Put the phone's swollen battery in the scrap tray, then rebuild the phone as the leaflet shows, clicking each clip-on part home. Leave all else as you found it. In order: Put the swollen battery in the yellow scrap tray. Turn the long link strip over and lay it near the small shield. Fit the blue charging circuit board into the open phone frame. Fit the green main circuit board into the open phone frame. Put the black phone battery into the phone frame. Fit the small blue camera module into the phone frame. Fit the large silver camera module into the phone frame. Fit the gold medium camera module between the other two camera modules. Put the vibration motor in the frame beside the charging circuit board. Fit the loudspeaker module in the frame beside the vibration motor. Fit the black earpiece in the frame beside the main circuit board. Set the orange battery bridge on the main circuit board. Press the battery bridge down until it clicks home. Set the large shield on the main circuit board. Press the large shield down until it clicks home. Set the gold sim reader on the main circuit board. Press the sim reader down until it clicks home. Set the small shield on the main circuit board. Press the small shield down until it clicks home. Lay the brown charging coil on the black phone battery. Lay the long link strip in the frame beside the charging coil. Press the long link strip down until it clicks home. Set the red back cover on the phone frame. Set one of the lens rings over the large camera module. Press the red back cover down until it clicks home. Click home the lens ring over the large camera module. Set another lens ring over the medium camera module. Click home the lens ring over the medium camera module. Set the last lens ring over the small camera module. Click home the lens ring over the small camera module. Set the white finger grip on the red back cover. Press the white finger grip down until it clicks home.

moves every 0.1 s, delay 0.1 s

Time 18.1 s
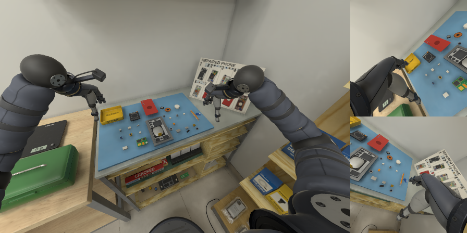C542 R540584353500600500475500597096t515488623i521606624m504606625r487607622l472604602e610579304 L422575345500600500525500403096t515512623i521394624m504394625r487393622l472396602e384575273

Re505487492 Le498491493
Re504490494 L500499500e499493495
R500499500e502492495 Le499495496
Re502493496
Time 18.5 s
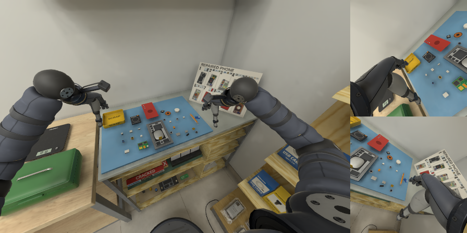C542 R540592353500600500475500597096t515488623i521606624m504606625r487607622l472604602e612581301 L422583345500600500525500403096t515512623i521394624m504394625r487393622l472396602e383579271

hold
hold
hold
hold
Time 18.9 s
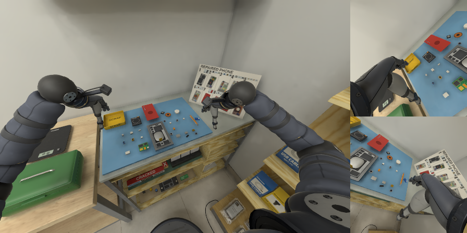C542 R540594353500600500475500597096t515488623i521606624m504606625r487607622l472604602e612582300 L422585345500600500525500403096t515512623i521394624m504394625r487393622l472396602e383580270

hold
Le492486496
Le486475493
Le484472491
Le486471492
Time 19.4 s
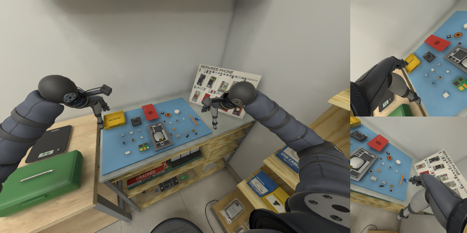C542 R540595353500600500475500597096t515488623i521606624m504606625r487607622l472604602e612582299 L422586345500600500525500403096t515512623i521394624m504394625r487393622l472396602e380576268

Le488470493
Le490472493
Le492470494
Le494470495
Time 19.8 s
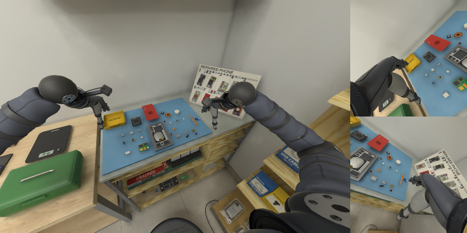C542 R540595353500600500475500597096t515488623i521606624m504606625r487607622l472604602e612582299 L422586345500600500525500403096t515512623i521394624m504394625r487393622l472396602e375563265

Le495472495
Le497471494
Le499471496
Le499475495
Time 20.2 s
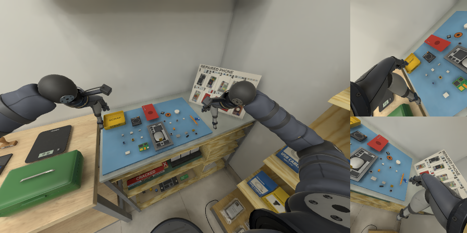C542 R540595353500600500475500597096t515488623i521606624m504606625r487607622l472604602e612582299 L422586345500600500525500403096t515512623i521394624m504394625r487393622l472396602e373550262

hold
hold
hold
hold
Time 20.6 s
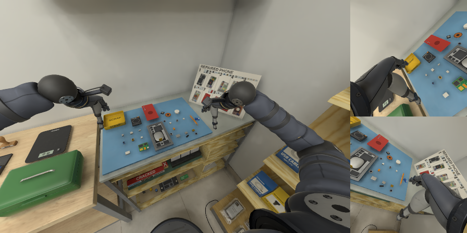C542 R540595353500600500475500597096t515488623i521606624m504606625r487607622l472604602e612582300 L422586345500600500525500403096t515512623i521394624m504394625r487393622l472396602e373544261

hold
B500500502
B500500510
B500500524
L498500499 B500500539
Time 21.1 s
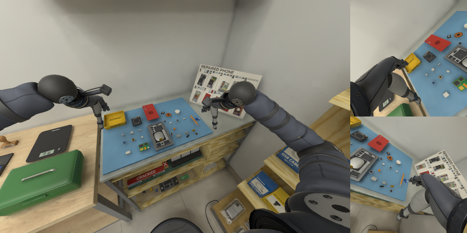C542 R540595353500600500475500597096t515488623i521606624m504606625r487607622l472604602e612582299 L422586345500600500525500403096t515512623i521394624m504394625r487393622l472396602e372544261

R497499499 B500500551
B500500560
L499500499 B500500567
R500500500 B500500572
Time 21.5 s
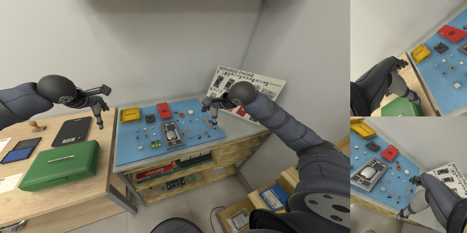C542 R540595353500600500475500597096t515488623i521606624m504606625r487607622l472604602e612582300 L421586345500600500525500403096t515512623i521394624m504394625r487393622l472396602e373544261

L500499499 B500500575
B500500574
B500500570
B500500563
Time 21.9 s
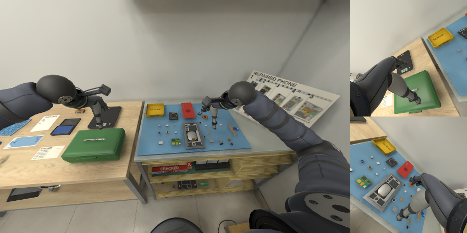C542 R540595353500600500475500597096t515488623i521606624m504606625r487607622l472604602e612582300 L421586344500600500525500403096t515512623i521394624m504394625r487393622l472396602e372544261

B500500554
L502500500 B500500543
B500500530
R502500500 B500500516
